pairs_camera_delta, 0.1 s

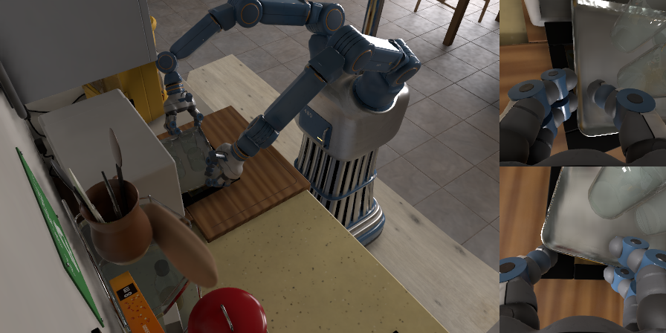R -212 -129 1375, 26 96 13, -81 29 -50, 50, tips 0 -38 116, 15 35 117, -21 36 117. L -109 27 1216, -66 55 51, -40 -83 39, 8, tips 0 16 116, 15 -15 118, -14 -15 118. Camera 988, 0 -68 -73

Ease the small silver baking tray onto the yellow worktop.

R: position x=+5 y=+10 z=+1 rotation rx=+0.5 ry=+0.8 rz=-2.1 grip=+2 thumb thumb_x=+0 thumb_y=+0 thumb_z=+0 index index_x=+0 index_y=+0 index_z=+0 middle middle_x=+15 middle_y=+4 middle_z=+0 | L: position x=-4 y=+1 z=+11 rotation rx=+0.6 ry=+0.0 rz=+0.4 grip=-8 thumb thumb_x=+0 thumb_y=+0 thumb_z=+0 index index_x=+0 index_y=+0 index_z=+0 middle middle_x=+0 middle_y=+15 middle_z=-9
